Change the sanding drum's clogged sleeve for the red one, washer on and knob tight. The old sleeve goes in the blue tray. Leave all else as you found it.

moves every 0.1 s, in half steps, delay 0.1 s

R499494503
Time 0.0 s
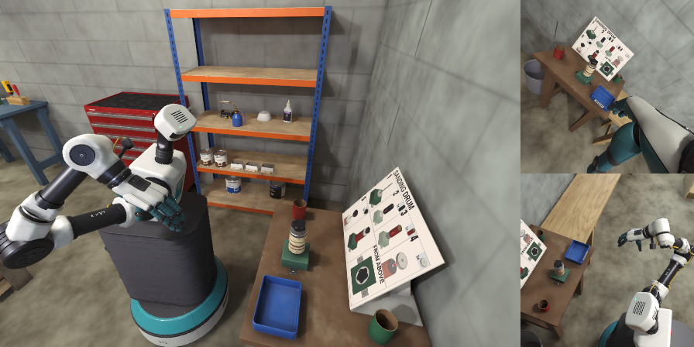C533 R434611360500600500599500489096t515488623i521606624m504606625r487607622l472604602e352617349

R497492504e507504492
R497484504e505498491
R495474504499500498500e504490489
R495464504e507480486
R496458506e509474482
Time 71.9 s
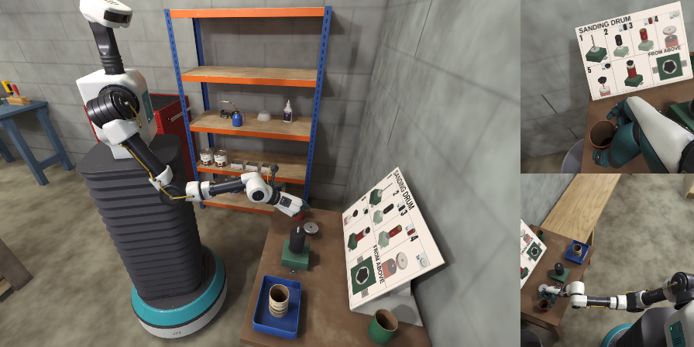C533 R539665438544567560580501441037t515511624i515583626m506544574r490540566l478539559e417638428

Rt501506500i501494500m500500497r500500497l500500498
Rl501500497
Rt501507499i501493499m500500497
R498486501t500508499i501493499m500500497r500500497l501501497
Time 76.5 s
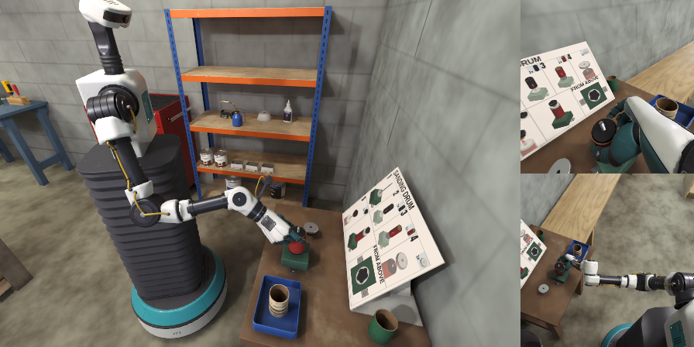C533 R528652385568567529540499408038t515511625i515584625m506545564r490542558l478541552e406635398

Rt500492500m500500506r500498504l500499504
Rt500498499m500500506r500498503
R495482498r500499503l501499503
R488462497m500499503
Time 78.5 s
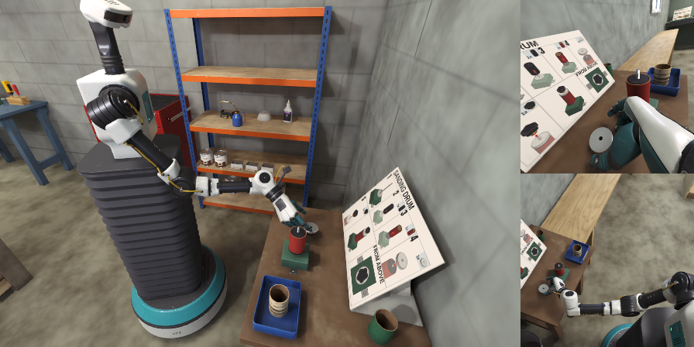C533 R541664414575567505506500400052t515501624i515593625m506543574r490540566l479539560e424634435

hold
hold
R504510503
R510524502
R516534501
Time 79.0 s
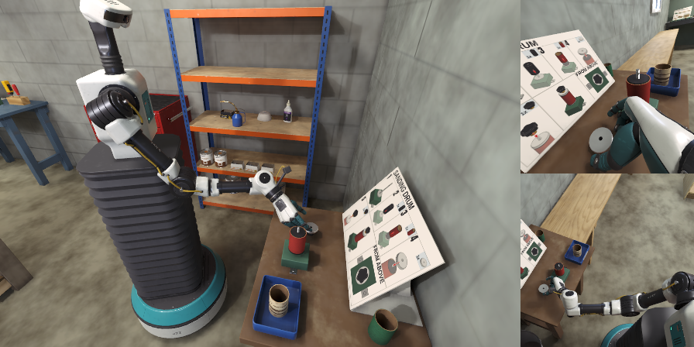C533 R542666414574567505507500400052t515501624i515593625m506543574r490540566l479539560e425633435

R518536500t500508500i500494500
R516530501t500514500i500487500
R510522502t500513500i500487500
R504508503t500501500i500498500
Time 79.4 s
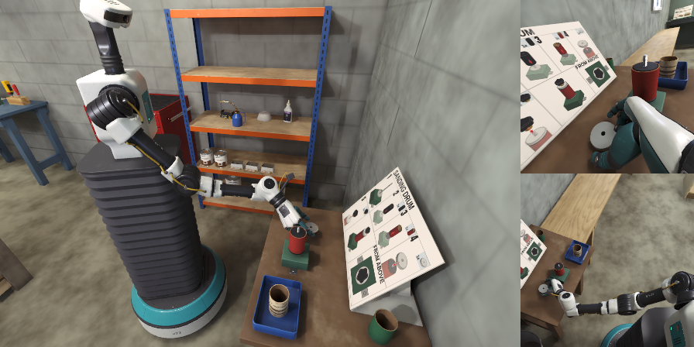C533 R546673414574567505506500400038t515510624i515584625m506543574r490540566l479539560e430630435

Rt500510499i500490499m500500499r500500499l500500499
Rt501526496i502475496m500500497r500500497l500500498
Rt503540489i504462489l501500497
Ri505463489m500500497r500500497
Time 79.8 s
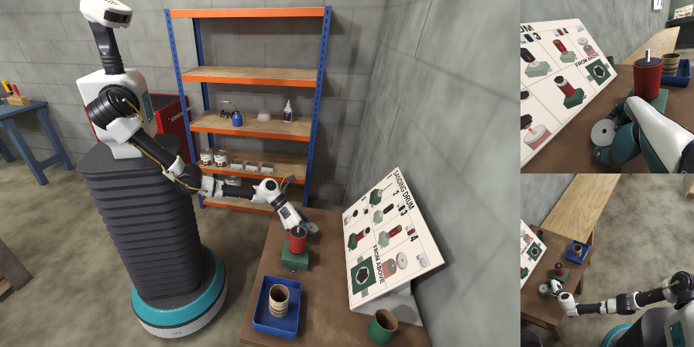C533 R546674414575566505507500400031t515515624i515578625m506543572r490540564l479539558e430630435

R498488501t503535491i505467491m500500497r500500497l501501497
R498470501500496500500t502530493i504471493m500500497
R496440497499492498500t502525495i501476495m500500497r500500497l500500498
R491414491499486498500t502520497i500481497m500500497r500500497l500500498
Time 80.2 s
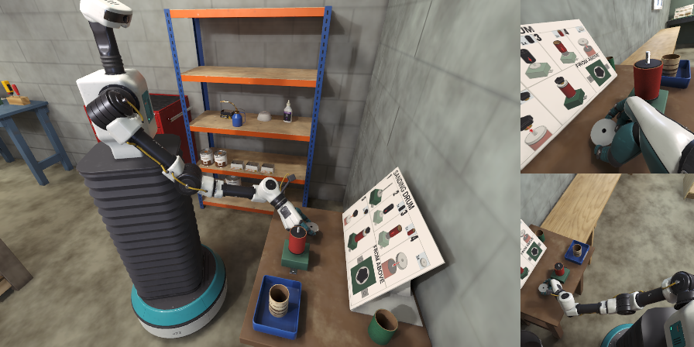C533 R546671414574567506508500400030t514516624i516578625m506543569r491540561l479540555e428631435

R487398482500484500500t502515498i500486498m500500497l500500498
R481394474500482500500t502511499i500489499m500500497r500501498l500501498
R474400459500482500500t502510499i501491499m500500497l500501498
R465410446500480500500m500501498r499501499
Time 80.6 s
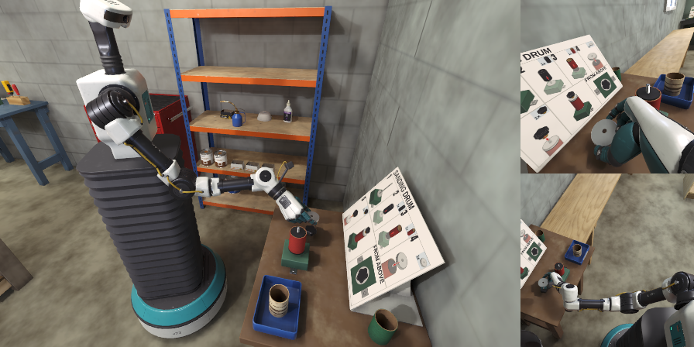C533 R543652410574566514519500402031t515515625i514579625m506543565r491540558l479540553e423634429

R457426432500480500500t501514498i502487498r499501499l500501499
R451442424500482500500t501517497i502484497m500501499
R446462419499482498500t501518497i502482497r500501499
R448484423500482500500t501519497r500501499
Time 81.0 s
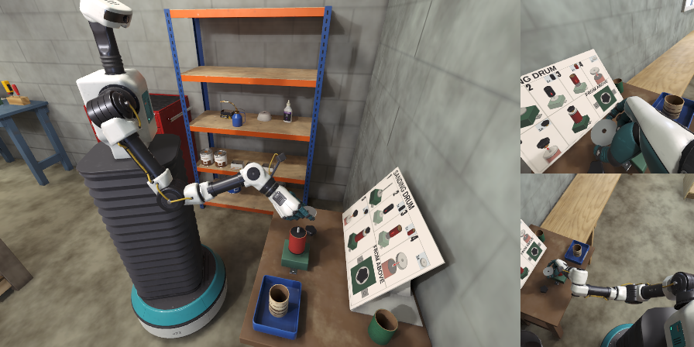C533 R535639396571566524531500405032t516515625i515579625m506545563r490541557l478541551e416635409

R458502440500486500500
R473514462500490500500r500501499
R486516484
hold
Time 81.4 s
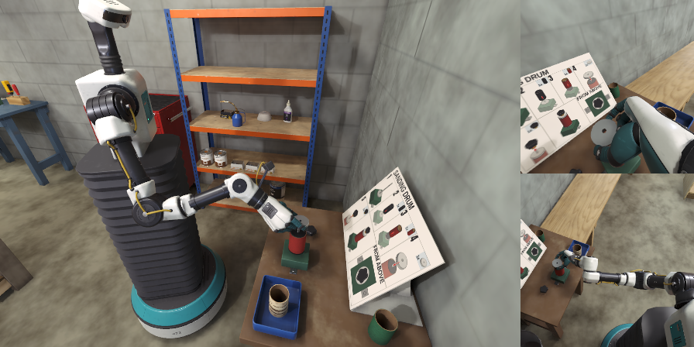C533 R528641385569566530540500408031t515515625i515579625m506545563r490542556l478541551e407633395

hold
R500496500
hold
hold
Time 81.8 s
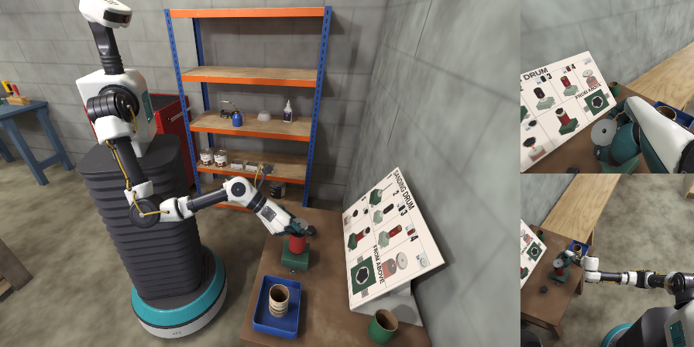C533 R528642385569566530540500408031t515515625i515579625m506545563r490543556l478541551e407633395

hold
R499498503
R497500504
R497502504
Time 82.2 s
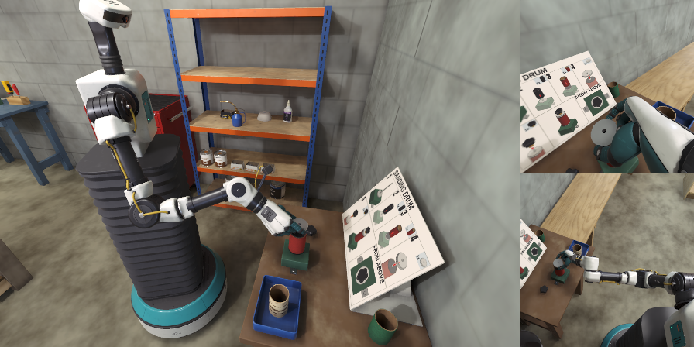C533 R528642385569566530540500408031t515515625i515579625m506545563r490543556l478541551e407633395

R497506504
R499508503
R499510503
R499508503
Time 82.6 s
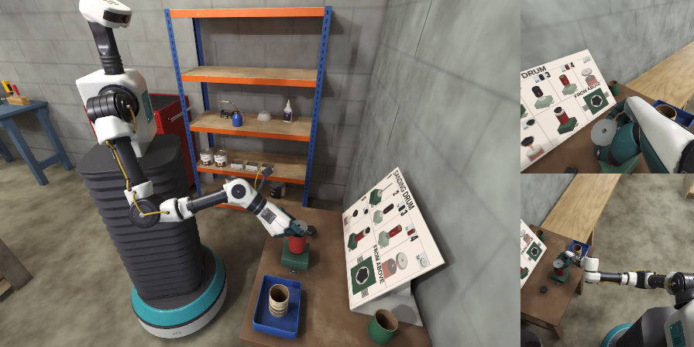C533 R528644385569566530540500408031t515515625i515579625m506545563r490543556l478541551e407634396

R496510502
R496510502
R498510501
R499508503
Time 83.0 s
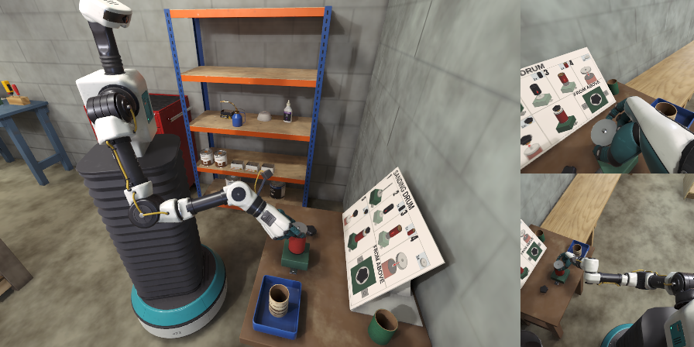C533 R528647385569566530540500408031t515515625i515579625m506545563r490543556l478541551e406634396

R499508503t501511499i501489499
Rt500502500i500498500
R498502501t500498500i500502500
Rt500496500i500504500
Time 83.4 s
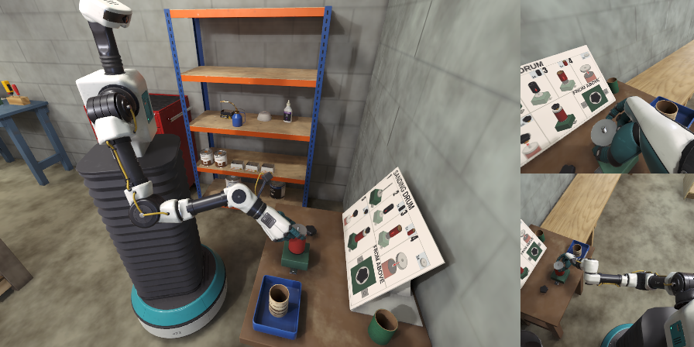C533 R528648385569566530540500408034t515514625i515580625m506545563r490543556l478541551e406635397

Rt500492500i500508500m500500502r500499501l500499501
Rt500489500i500511500m500499506r500497503l500499504
Rt500492500i500507500r500498506l500499503
Rm500500506r500499504l501499506
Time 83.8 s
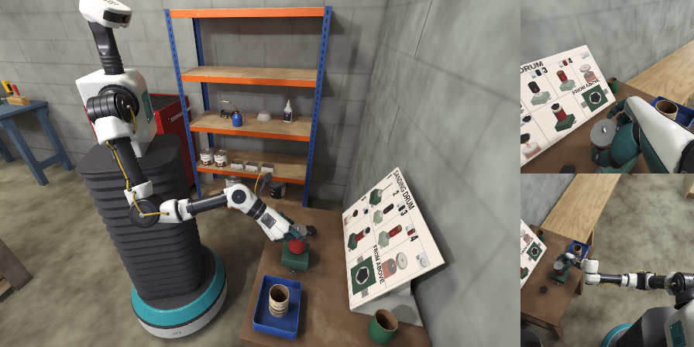C533 R528648385569566530540500408048t515504625i515590625m506544567r490540559l478540554e406635397

R498494501t500504500i500495500m500500507r500500507l501499506
R494480501496496502500t500510500i500490500m500500504r500500504l501499504
R491464500495494503500t500503500i500496500m500500503r500500504
R499456512488484508500t500507500i500491500r500500501
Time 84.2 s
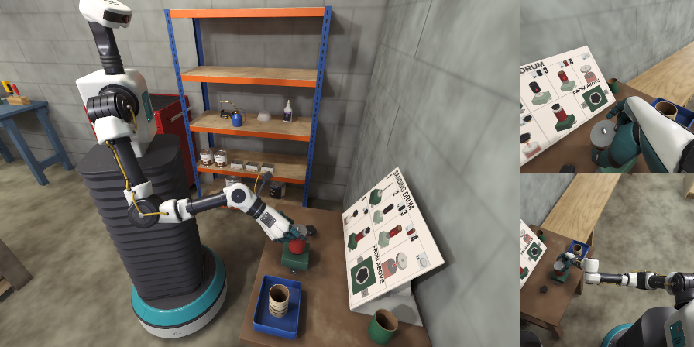C533 R527645385568567530542499409039t515510625i515583625m506544573r490540565l479539559e405634395

R510462526482476513500t500498500i500503500m500500501r500500501
R523472540479470517500
R530486545479470517500
R534496548477470517500
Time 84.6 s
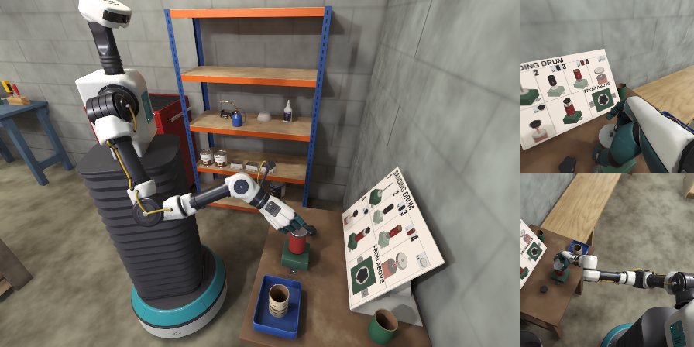C533 R530641391555577532558493419041t515508625i515585625m506544574r490540566l479539559e413633398

R533502546477470517500
R532506545479470517500
R532510545478468515500
R531516543476468516500
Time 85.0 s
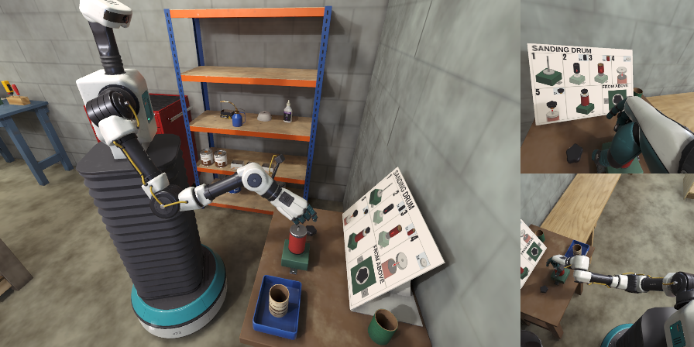C533 R537643400539587530574489434042t515508625i515586625m506544574r490540566l479539559e423631407

R531518543476470516500
R528522540477470517500
R527526538479470517500
R523530535478470515500
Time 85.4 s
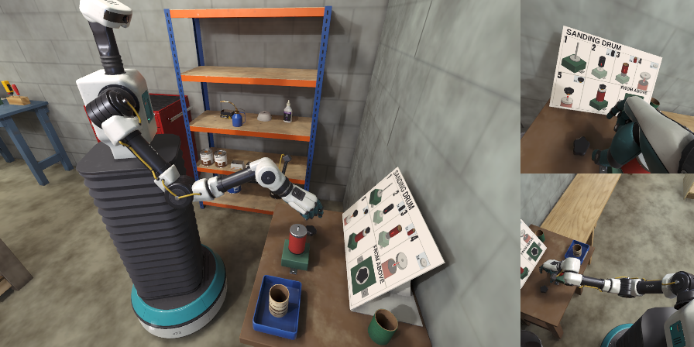C533 R541648406525594523586489450042t515508625i515586625m506544574r490540566l479539559e430628414

R523534534478470515500
R520538528476470516500
R516542524476470516500
R511544519478472515500
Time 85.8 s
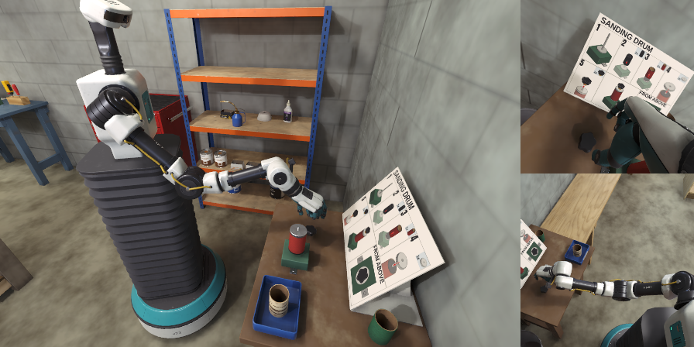C533 R546657412509599511596494473042t515508625i515586625m506544574r490540566l479539559e439622422

R507540514480474514500
R504530509485480511500
R501520506490486507500
R499508503495492503500
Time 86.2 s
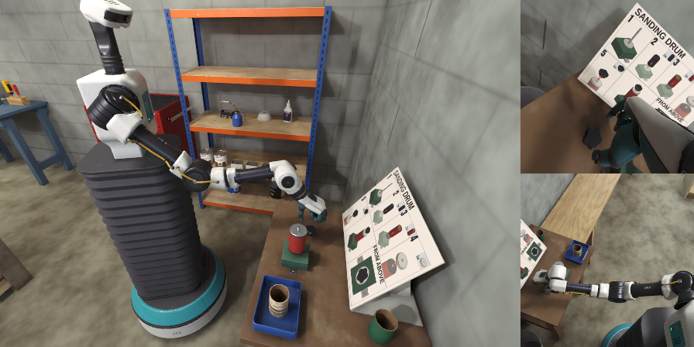C533 R547664414500600501599500488042t515508625i515586625m506544574r490540566l479539559e443618425

hold
hold
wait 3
R496496500
hold
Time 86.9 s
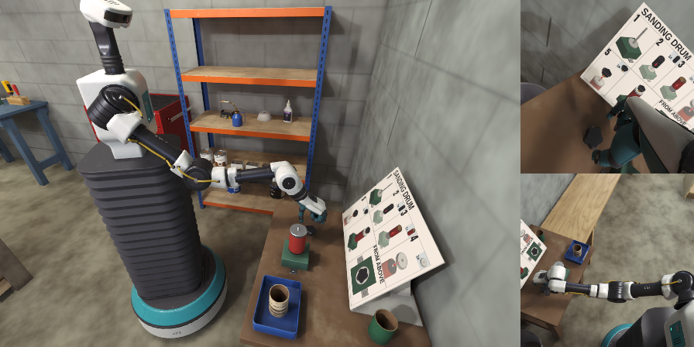C533 R547665414500600500599500489042t515508625i515586625m506544574r490540566l479539559e443618425

hold
R498496501
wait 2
R498512501
R498530501
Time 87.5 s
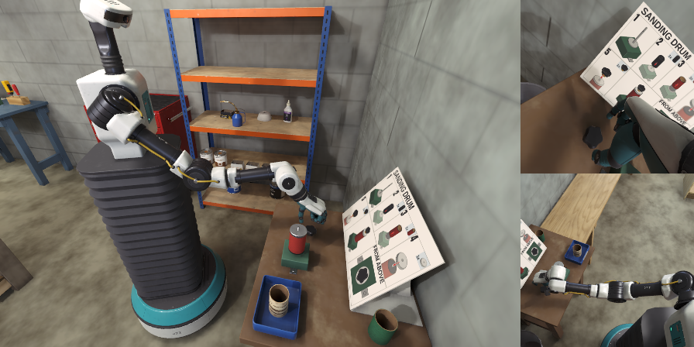C533 R547665413500600500599500489042t515508625i515586625m506544574r490540566l479539559e443618425

R499546503
R499546503t500504500i500494500
R499540503t500510500i500488500
R497528504t500510500i500488500
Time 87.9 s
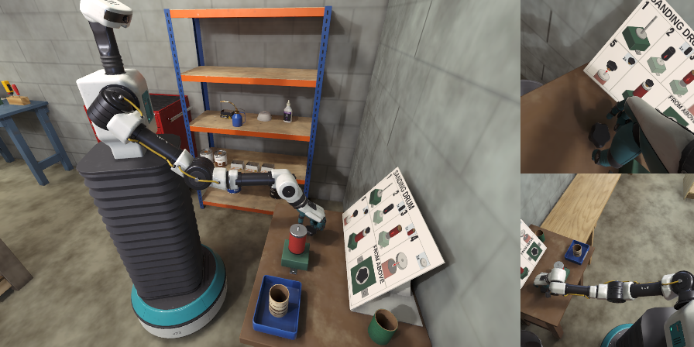C533 R547674413500600500599500489039t515509625i515583625m506544574r490540566l479539559e444617426

R497512504t500510500i500488500
R496502502t500509500i500495500
Rt500500499
Rt500507498i501490498m500500498r500500498l500500499
